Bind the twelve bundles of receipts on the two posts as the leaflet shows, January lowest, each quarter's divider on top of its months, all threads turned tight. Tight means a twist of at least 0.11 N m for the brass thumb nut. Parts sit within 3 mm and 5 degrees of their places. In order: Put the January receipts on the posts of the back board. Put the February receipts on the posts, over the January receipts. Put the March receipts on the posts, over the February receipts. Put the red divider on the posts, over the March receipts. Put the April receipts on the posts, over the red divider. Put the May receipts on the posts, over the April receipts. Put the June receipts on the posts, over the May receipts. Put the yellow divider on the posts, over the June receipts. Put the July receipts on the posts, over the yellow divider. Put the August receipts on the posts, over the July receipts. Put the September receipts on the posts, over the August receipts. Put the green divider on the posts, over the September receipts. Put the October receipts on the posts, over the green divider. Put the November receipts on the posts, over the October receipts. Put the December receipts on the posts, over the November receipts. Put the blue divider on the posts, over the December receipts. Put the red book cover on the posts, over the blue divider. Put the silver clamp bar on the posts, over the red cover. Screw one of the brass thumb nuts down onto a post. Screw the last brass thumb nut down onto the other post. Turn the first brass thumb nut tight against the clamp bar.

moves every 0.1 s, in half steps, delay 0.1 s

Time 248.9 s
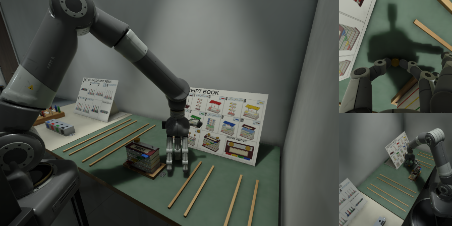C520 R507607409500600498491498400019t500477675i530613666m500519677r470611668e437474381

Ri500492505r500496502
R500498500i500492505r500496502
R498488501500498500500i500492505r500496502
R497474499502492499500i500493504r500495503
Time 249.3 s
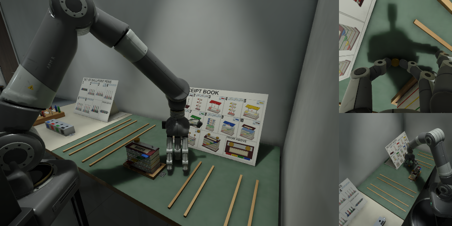C520 R507606409500600498491498400019t500477675i530604672m500519677r470604672e437474381

R497462497502474499500
R494458496500456500500r500496502
R492460495498446501500r500499500
R489466493498440501500
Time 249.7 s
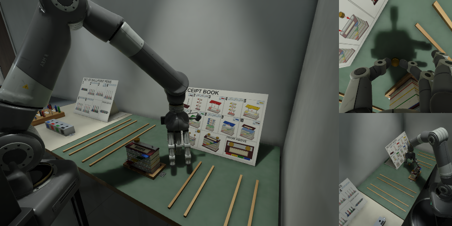C520 R506599408501600499511499401019t500477675i530597676m500519677r470599675e433470377

R488474492500436500500i500499500r500499500
R488478492500432500500r500497501
R486480492501430502500
R486480492499426503500i500499500r500497501
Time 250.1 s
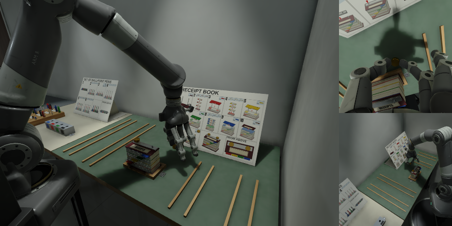C520 R503593407502600499558498418019t500477675i530596676m500519677r470597675e430467371

R486480490498422501500
R486478492500420500500
R486480492500418500500
R486480492501416502500
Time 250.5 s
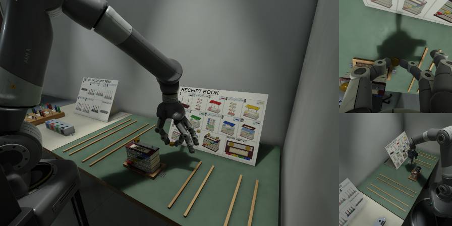C520 R500588405502600499594498466019t500477675i530595676m500519677r470594676e426465366

R486480492501416502500
R488478492500414500500
R488480490500412500500
R488480490500412500500
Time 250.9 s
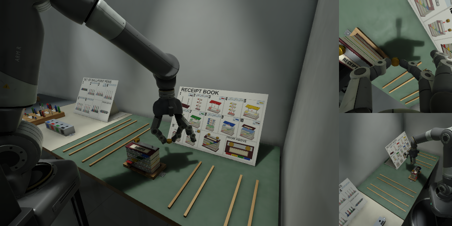C520 R497583403501600501595498531019t500477675i530595676m500519677r470594676e423463361

R486482490500412500500
R486482492498412501500
R484484491498414501500
R483486489500416500500
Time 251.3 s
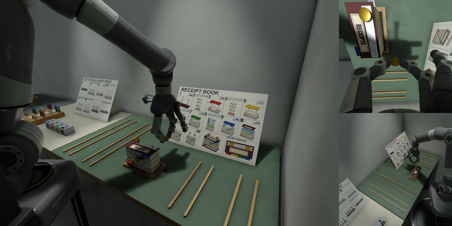C520 R494579401501600502553498585019t500477675i530595676m500519677r470594676e419461357

R481488488500416500500
R481490488500416500500
R481490488500420500500
R480490486498422501500
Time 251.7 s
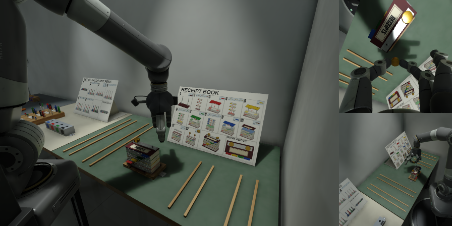C520 R490577398500600502490498599019t500477675i530595676m500519677r470594676e414460355

R480490486498424501500
R481492488500428500500
R481492488500432500500
R481492488500436500500
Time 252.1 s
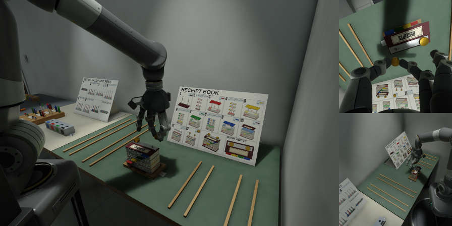C520 R485574395499600502436498577019t500477675i530595676m500519677r470594676e409459352

R484494491500440500500
R486496492498446501500
R492500495498458501500
R495502498501472502500
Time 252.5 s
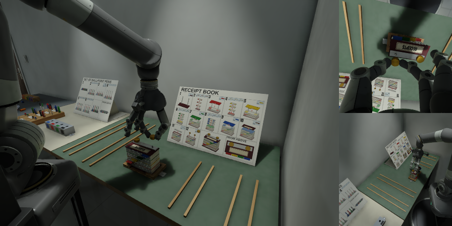C520 R482573393499600501408498539019t500477675i530595676m500519677r470594676e406458350

R497500499501486502500
R500500500500496500500
hold
hold
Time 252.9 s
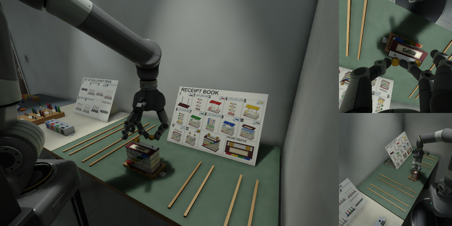C520 R481573393498600501403498526019t500477675i530595676m500519677r470594676e405458350

R500506500
R499514498
R499520498
R500522500
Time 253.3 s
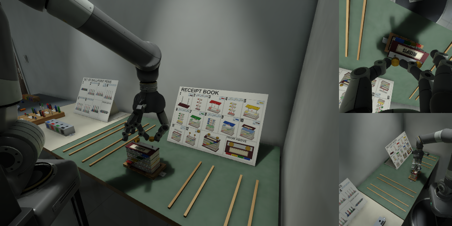C520 R481576393498600501403498526019t500477675i530595676m500519677r470594676e406458351

R500520500
R500514500
hold
hold
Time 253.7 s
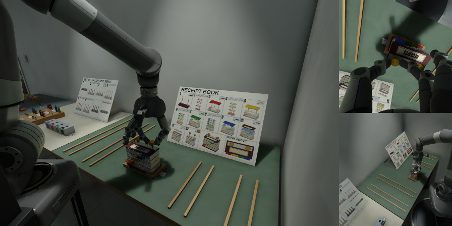C520 R481579393498600501403498526019t500477675i530595676m500519677r470594676e408459352

hold
R500502500
R500504500
R500506500
R500508500
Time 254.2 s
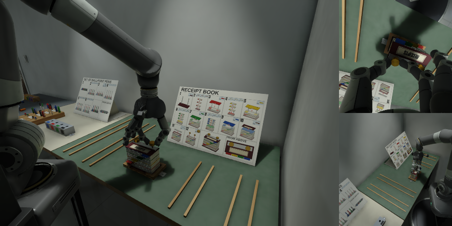C520 R481580393498600501404498526019t500477675i530595676m500519677r470594676e409459352

hold
hold
hold
R500502500499540498500t500507498m500489496
R502500499499582498500t500508498m500487496
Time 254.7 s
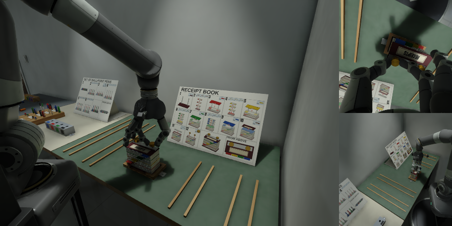C520 R481581393498600501404498526018t500477675i530595676m500519677r470595676e409459352

R502500499500594500500
R500500500501592502500
R500500500500592500500m500486495
R500500500500592500500
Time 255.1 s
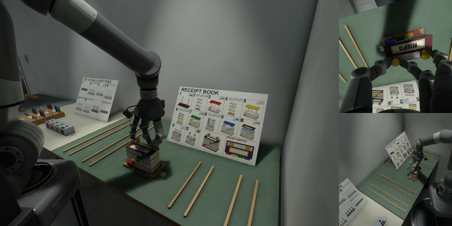C520 R481581393499600502441498581018t500478675i530595676m500519677r470594676e408459352

R499500498500592500500
R499502498500590500500
R500500500500590500500
R500500500500592500500
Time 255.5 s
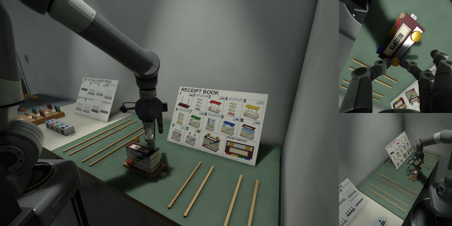C520 R481581392500600501509499600018t500478675i530595676m500519677r470594676e408459351

R500500500500592500500
R499500498502592499500
R499500498502592499500
R500500500501590502500
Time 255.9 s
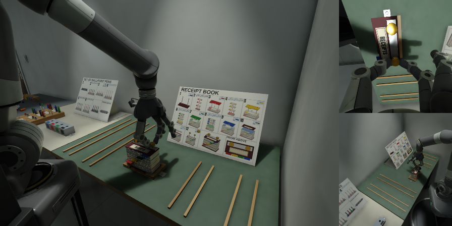C520 R481581392502600501572498569018t500478675i530595676m500519677r470594676e407459351

R500502500501590502500
R500500500500592500500
R499500498500592500500
R500502500500590500500
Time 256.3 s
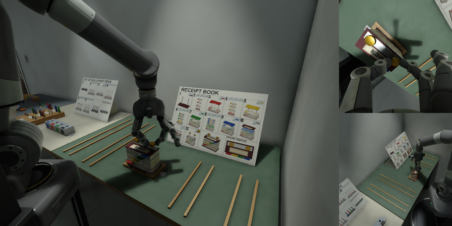C520 R481581392501600500600499505018t500478675i530595676m500519677r470594676e407459351

R500500500500590500500
R500500500500592500500
R500500500500592500500
R500500500500594500500
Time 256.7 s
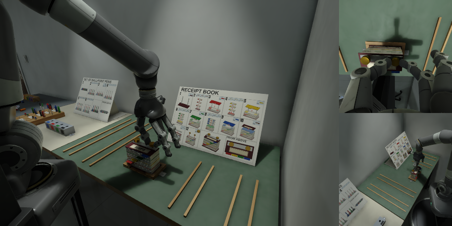C520 R481581392501600499578499438018t500478675i530595676m500519677r470594676e408459352

R500500500500596500500
R500500500500596500500
R500500500500594500500
R500500500500594500500
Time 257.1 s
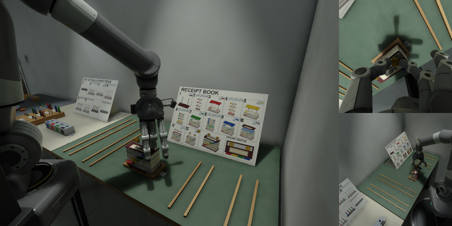C520 R481581392500600499516499401018t500478675i530595676m500519677r470594676e408459352

R500500500500594500500t500506498m500489496
R500500500500562500500t500503499m500495498
R500498500500522500500t500499500m500501500
Rt500498500m500502500
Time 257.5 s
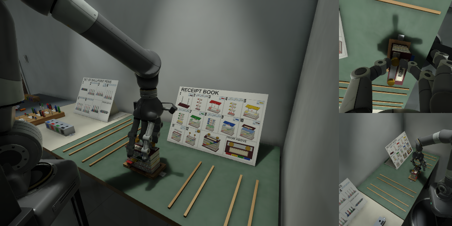C520 R481581392499600499454499411018t500478675i530595676m500519677r470594676e409459353

R500498500500498500500t500497500m500503500
R500498500500466500500t500497500
R500498500499426498500m500502500
R500500500499408498500t500498500i500513493m500502500r500514493
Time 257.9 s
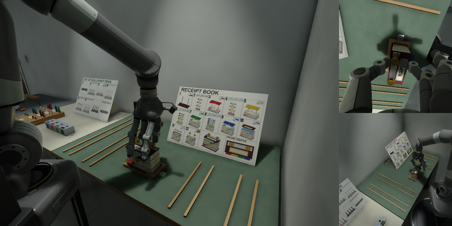C520 R481580392499600499462499407024t500475676i530595676m500522677r470594676e408459352

R500500500500404500500i500517491m500502500r500520489
R500500500500404500500t500499500i500517490r500520488
R499500498500404500500i500515489r500516489
R499500498500406500500i500513490r500512491
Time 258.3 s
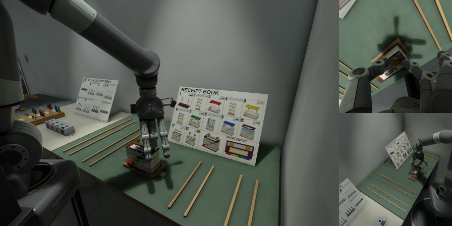C520 R481580393501600499535499406028t500473676i530610668m500524677r470612667e408459352

R502500499500408500500
R500502500500408500500i500506496r500504496
R500502500500408500500i500503498
R500500500500410500500r500501498
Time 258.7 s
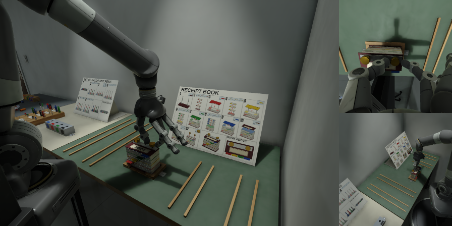C520 R481581392501600500589499453029t500473676i530623658m500525677r470624658e407459352

R501498502500410500500r500505496
R500500500500408500500r500505496
R500500500500408500500
R500500500500410500500
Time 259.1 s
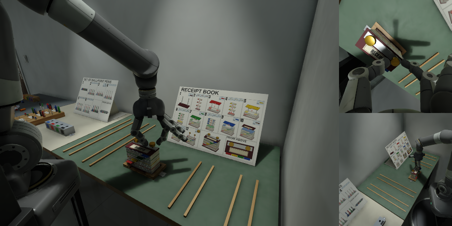C520 R481581393501600501597498523029t500473676i530625657m500525677r470622659e407459352

R500500500499410498500
R500500500499410498500
R500500500500410500500
R500502500500408500500
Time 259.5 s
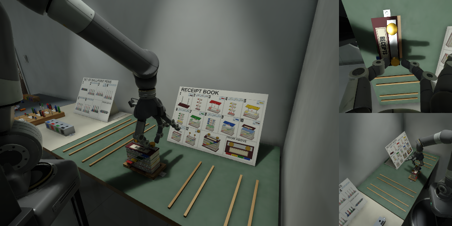C520 R481581393501600502558498581029t500473676i530625657m500525677r470625657e407459351

R500502500500408500500
R500500500498410501500
R502500499500410500500
R500500500500408500500
